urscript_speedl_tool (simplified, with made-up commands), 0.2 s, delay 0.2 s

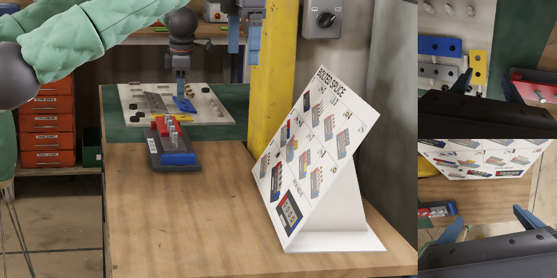R 73 249 1338, 0 100 0, 28 0 -96, 110. L -67 483 1933, -1 99 12, 4 12 -99, 64. Camera 581, 1 30 95, 100 -3 0

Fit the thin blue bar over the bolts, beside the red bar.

right: speedl(in_tool([0.000, 0.000, 0.000, 0.00, 0.00, 0.00]), a=5)
right: rq_move(0)
left: speedl(in_tool([0.028, -0.067, 0.003, 0.04, -0.09, -0.70]), a=5)
left: rq_move(107)
